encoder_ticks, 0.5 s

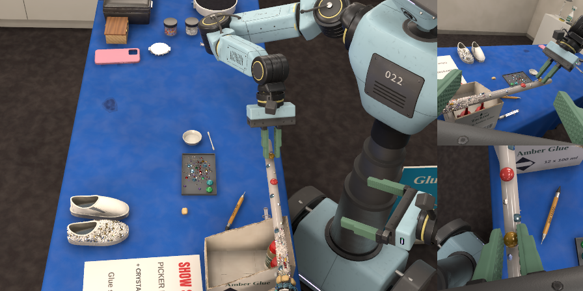R joints 51 57 -52 139 -112 79 21, 358 -146 941, 32 40 -86, 79 -62 0, 17. L joints 39 25 -2 104 -81 88 -34, 461 147 1096, 13 -96 -24, -99 -15 5, 110. Torso joints 244. Camera 1213 410 2000, -53 -45 -72, -68 73 4
2630,2692,1459,3630,776,2947,2289,17,2487,2334,2026,3236,1130,3052,1663,110,244

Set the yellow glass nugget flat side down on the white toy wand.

2624,2693,1456,3630,768,2942,2288,28,2487,2334,2026,3236,1130,3052,1664,110,244
